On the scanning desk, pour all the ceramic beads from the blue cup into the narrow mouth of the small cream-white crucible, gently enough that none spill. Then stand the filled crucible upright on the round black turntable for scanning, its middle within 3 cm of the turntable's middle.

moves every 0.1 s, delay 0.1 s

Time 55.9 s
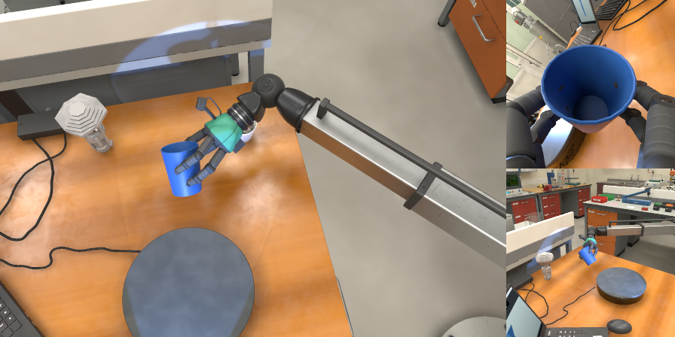C565 R460708344426531440466560572060t518461646i518536647m482537646r482462646e525689366

R477516486527491511500
R476518486527491509500
R477518488526492508500
R479517489523493506500
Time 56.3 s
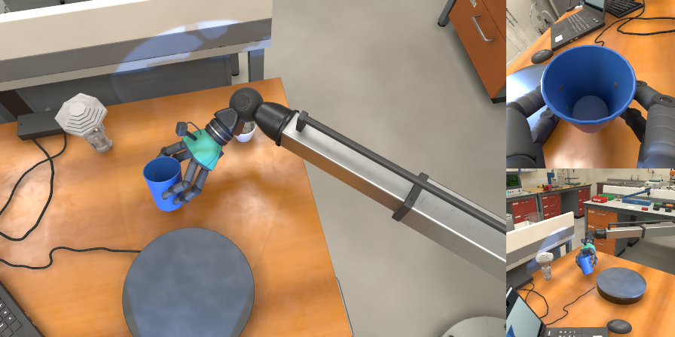C565 R450716338429544446449521584060t518461646i518536647m482537646r482462646e515689358

R483515492519495503500
R488512495514497502500
R493508496509498500500
R497506498505499499500
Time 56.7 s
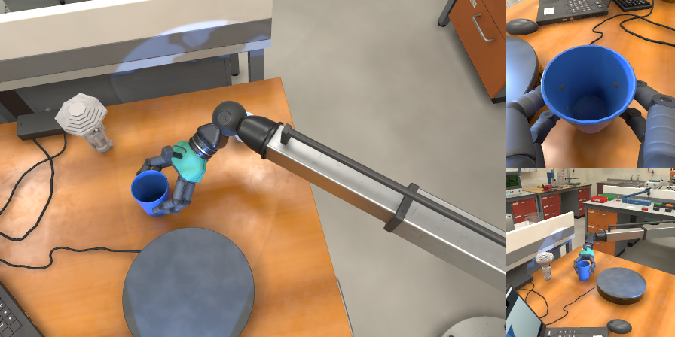C565 R444722336430553452444501583060t518461646i518536647m482537646r482462646e509689352

R499504500
hold
R500501500500500500500
hold
Rt500509499i500484497m500484497r500516497
R500500500t500503500i500494500m500495500r500505500
